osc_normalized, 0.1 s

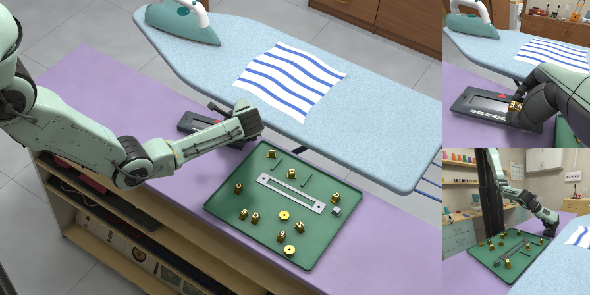R 653 199 45, -28 40 -87, 85 53 -3, 15, tips 20 31 148, 21 79 150, 8 53 81, -13 51 72. Camera 43 -875 1408, 31 57 -76, 87 -49 -1

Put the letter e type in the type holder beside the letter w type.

[0.000, 0.000, 0.000, 0.000, 0.000, 0.000, 0.74, 0.000, 0.000, 0.000, 0.000, 0.000, 0.000, 0.000, 0.000, 0.000, 0.000, -0.005, 0.011]
